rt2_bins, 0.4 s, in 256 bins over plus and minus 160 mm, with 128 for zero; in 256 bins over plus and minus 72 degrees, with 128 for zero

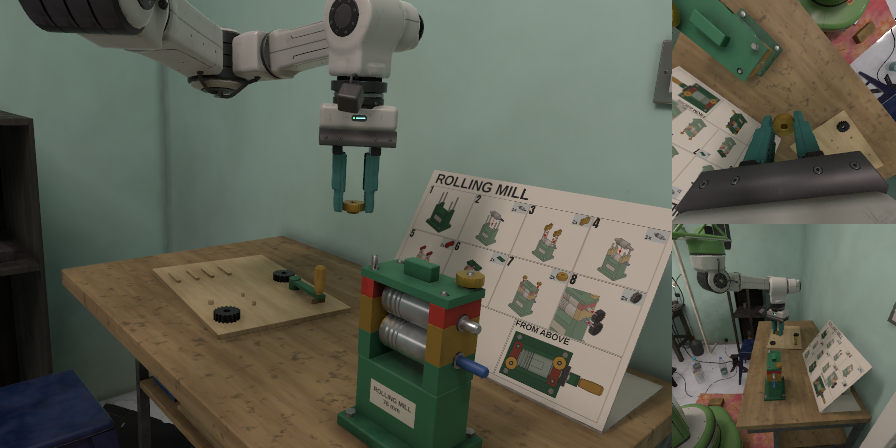R 503 -250 258, 0 0 -100, -22 98 0, 28. Base. Camera -203 -350 393, 96 17 -23, 18 -98 4

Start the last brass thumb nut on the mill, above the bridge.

0 85 103 117 128 128 129 253 128 128 128
